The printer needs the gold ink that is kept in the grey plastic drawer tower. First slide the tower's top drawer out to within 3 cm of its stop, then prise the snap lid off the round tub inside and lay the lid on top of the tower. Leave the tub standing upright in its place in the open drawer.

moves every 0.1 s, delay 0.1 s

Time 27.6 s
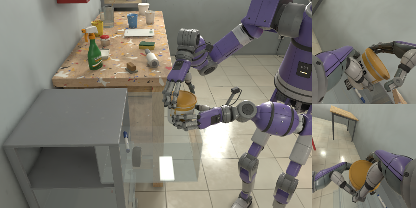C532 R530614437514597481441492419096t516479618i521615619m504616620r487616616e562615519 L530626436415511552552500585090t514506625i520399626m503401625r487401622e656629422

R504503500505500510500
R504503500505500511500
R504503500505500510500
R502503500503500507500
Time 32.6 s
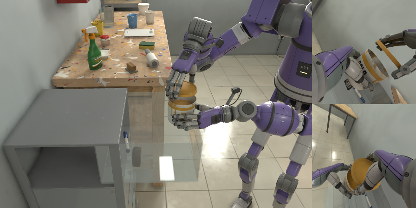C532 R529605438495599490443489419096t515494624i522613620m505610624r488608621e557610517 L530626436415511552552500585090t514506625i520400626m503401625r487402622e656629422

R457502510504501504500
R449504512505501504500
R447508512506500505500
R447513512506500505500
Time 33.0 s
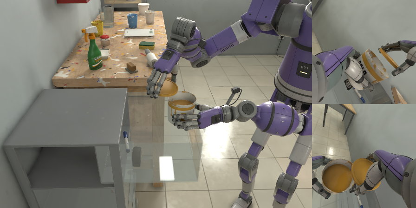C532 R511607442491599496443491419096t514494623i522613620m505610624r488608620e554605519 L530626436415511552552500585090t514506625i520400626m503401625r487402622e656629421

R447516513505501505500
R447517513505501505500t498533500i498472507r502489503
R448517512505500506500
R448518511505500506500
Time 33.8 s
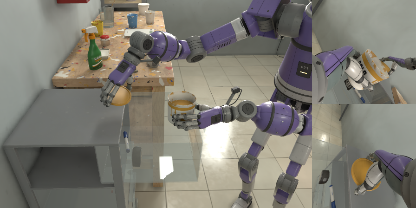C532 R468621452479597510443496418096t514494624i521614620m505610624r488608620e547596512 L530626436415511552552500585090t514506625i520400626m503401625r487402622e656629422

R462522508504500504500 Lt501457500
R473521505
R484519502t498532500m500478502r502488503
R493516501501500502500
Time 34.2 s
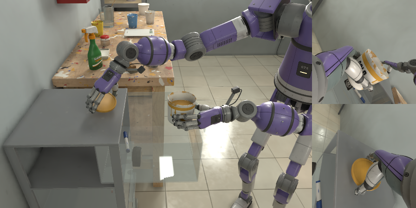C532 R454631456476596514443498418096t514494624i521614620m505610624r488608620e544589502 L530626436415511552552500585090t513506625i520400626m503401625r487402622e656629422

R498515500
R500512500
R500507499
R500503500
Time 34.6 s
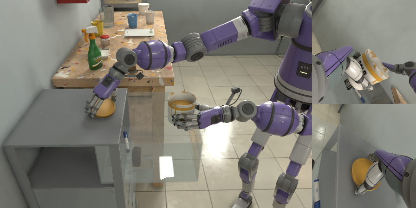C532 R453636456475596515443498418096t515494624i521614620m504610624r487608621e544589500 L530626436415511552552500585090t513506625i520400626m503401625r487402622e656629422

hold
R501501500t498531500m500477502r502488503
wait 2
Rt498523501i499478506m500483502r502491503
Rt499508501i500493503m500494501r501497501
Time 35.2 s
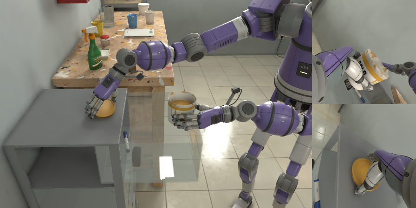C532 R453636456474595515443498418096t515494624i521614620m504610624r487608621e544589499 L530626436415511552552500585090t513506625i520400626m503401625r487402622e656629422

Rt500499500i500501500m500501500r500500499
Rt500499500i500501500m500501500r500501499
Rt500498500i500500499m500500499r500501499
Rt500499500i500500499m500501498r500502499
Rt500496499i500504496m500504496r501505497 Lt503458501i500519503
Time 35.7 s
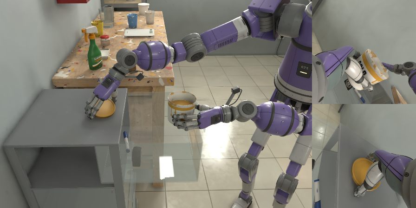C532 R453637456475596515443498418096t515490623i521617618m504613623r487611619e544590499 L530626436415511552552500585090t513506625i520400626m503401625r487402622e656629422

Rt500487494i500510491m500509492r501509494
Rt499483492i500510492m500509493r500509494
Rt499490495i500504497m500504498r500504497
Rt501498498i500498502m500498502r500499501
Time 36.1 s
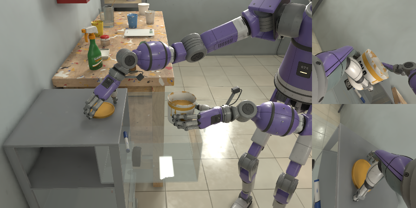C532 R453637456474595515443498418096t514478618i521626610m504621616r488619614e544590499 L530626436415511552552500585091t514506625i520400626m503401625r487402622e656629421

Rt501502500i500495503m500495503r500497502
R500499500i500495504
R500494500i500496504
R501487500t501501501i500496504m500499501
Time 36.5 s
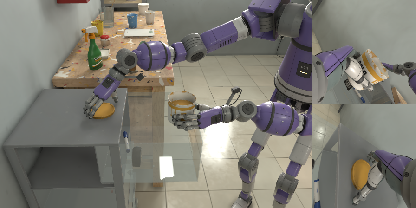C532 R453637456474595515443498418096t515476616i521622613m504618618r487618615e544590499 L530626436415511552552500585091t514506625i520400626m503401625r487402622e656629421

R505477499499500499500i500496503
R511470498t500501500i500497502
R522467496498500498500t499500500i500498501
R532468493496500497500
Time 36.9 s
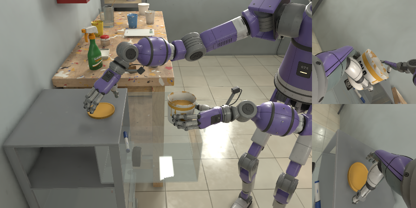C532 R455628455475596514443498418096t516477617i521618617m504617619r487618615e544590503 L530626436415511552552500585091t514506625i520400626m503401625r487402622e656629421

R540469491495500495500
R543471490495500495500
R545473490495500495500
R545475490495500495500
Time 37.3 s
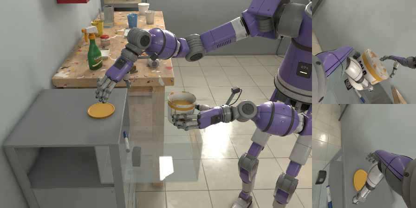C532 R470616451479597509443495418096t515477617i521617618m504617619r487618615e546594511 L530626436415511552552500585091t514506625i520400626m503402625r487402622e656629421

R546476490495499494500
R547478489495499494500
R549481488495500494500
R549485488495500495500
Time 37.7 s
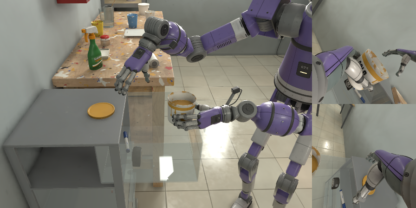C532 R489606447485599502443493418096t515477617i521617618m504617619r487618615e548597516 L530626436415511552552500585091t514506625i520400626m503402625r487402622e656629421

R551491488495499495500
R552496488496499495500e509516497
R552500487496499495500
R550503487496500496500
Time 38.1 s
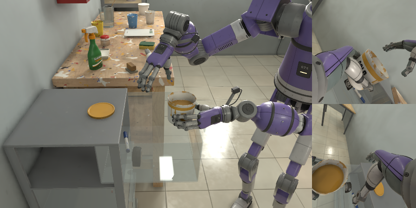C532 R510602442491599495443491418096t515477617i521617618m504617619r487618615e551602517 L530626436415511552552500585091t514506625i520400626m503402625r487402622e656629421

R543507489497500496500
R533513492498500497500
R519520495499499498500
R509524498 Lt501459501i501519503r501511502
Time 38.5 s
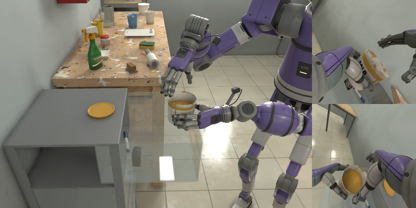C532 R528604438495599491442490419096t515477617i521617618m504617619r487618615e556609516 L530626436415511552552500585091t514506625i520400626m503402625r487402622e656629421

R503524499
R501520500
R500514500 Lr501509501
R500508500
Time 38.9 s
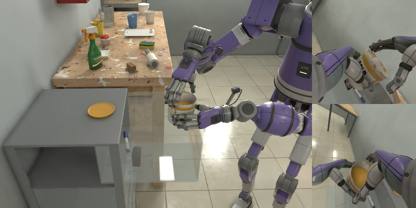C532 R530614437497599490443490419096t515477617i521617618m504617619r487618615e560613519 L530626436415511552552500585091t514506625i520400626m503402626r487402622e656629421

R500504500
hold
hold
hold
Rt489500500i500491505m500487505r500487506
